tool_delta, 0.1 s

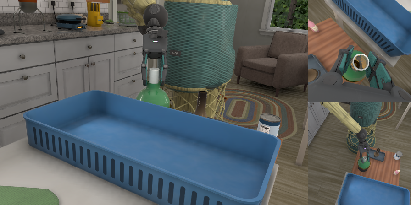R 11 226 840, 1 78 -62, -100 0 -2, 43. Camera 441, 2 35 94, 100 -5 0

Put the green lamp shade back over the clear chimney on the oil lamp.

R497500504500500500490
